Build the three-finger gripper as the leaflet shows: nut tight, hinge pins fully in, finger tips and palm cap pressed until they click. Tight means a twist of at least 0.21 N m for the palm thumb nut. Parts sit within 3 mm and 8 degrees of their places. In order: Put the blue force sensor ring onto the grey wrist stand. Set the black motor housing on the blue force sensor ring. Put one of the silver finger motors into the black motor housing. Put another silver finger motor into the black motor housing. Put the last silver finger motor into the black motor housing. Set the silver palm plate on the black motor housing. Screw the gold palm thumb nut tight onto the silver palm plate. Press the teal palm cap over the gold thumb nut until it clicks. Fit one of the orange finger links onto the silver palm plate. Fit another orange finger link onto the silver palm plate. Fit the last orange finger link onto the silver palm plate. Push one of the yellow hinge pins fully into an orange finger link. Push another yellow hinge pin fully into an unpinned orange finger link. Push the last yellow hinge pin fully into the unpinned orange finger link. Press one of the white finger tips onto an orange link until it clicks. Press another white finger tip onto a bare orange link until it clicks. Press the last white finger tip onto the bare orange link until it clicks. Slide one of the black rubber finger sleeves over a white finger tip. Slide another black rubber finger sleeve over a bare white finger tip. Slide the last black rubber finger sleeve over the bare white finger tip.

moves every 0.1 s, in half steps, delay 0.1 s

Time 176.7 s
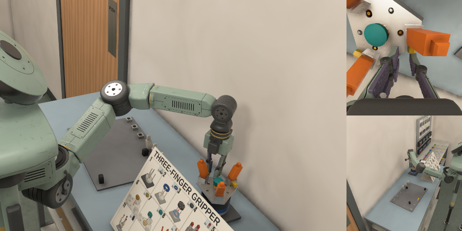C531 R553719526500600499415500553021e467670552

R493498490
hold
hold
R501500502
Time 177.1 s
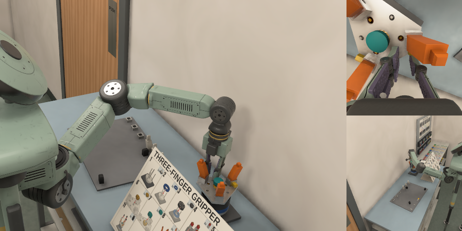C531 R552719525501600500415501553021e466669553

R506498508
R506488510500500500500
R500476508500502500500
R489462518500506500500
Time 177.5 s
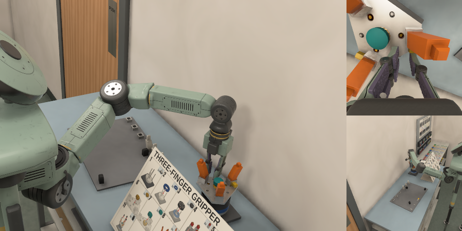C531 R553718526501600499415501553021e466669552

R476458535500512500504
R451472555500526500500
R426492571500540500500
R405510573500552500500
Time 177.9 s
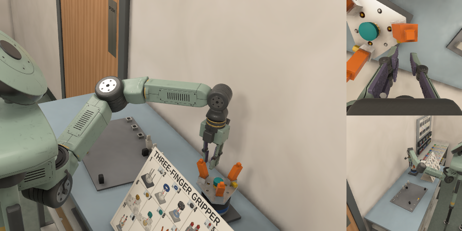C531 R545711535501600499423501564025e456668557

R393518570502558501500
R390520559502560501500
R392522553499562502500
R393522549499562502500
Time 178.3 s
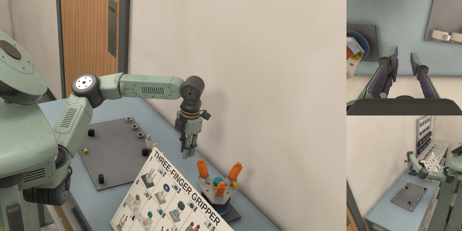C531 R523715549501600500456500590025e433674565

R396520546499562502500
R395518541501562502500e396522502
R396520539501562502500e394512491
R396520538499560502500e391502480
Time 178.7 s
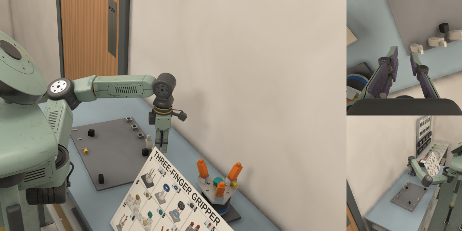C531 R501719558501600500500500600025e410680566

R392520536499562502500e393508474
R390518536499562502500e391506466
R393520535499562502500e399512461
R388520535499562502500e397508451
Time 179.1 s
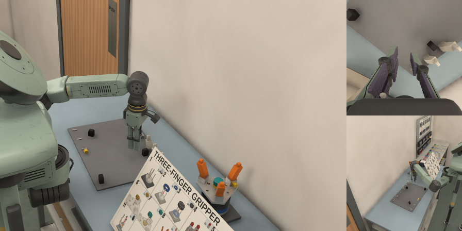C531 R478723566501600500543500590025e387682559

R382522536499562502500e396504440
R378520537501560502500e400504433
R383522534501554502500e411508432
R394524531499546502500e423506433
